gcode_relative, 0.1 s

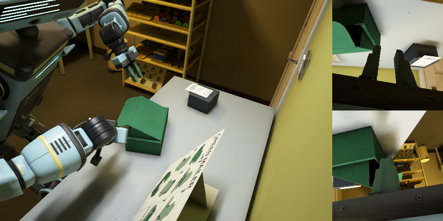R 468 -157 100, 2 70 -72, -100 2 -1, 0. L 484 143 168, 54 -14 -83, 41 90 12, 24. Base. Camera 659 -756 705, -3 79 -62, 99 10 7

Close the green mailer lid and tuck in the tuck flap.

T1 G91 G1 X1.1 Y13.9 Z-4.0 A1.3 B0.3 C-0.2 S0.0
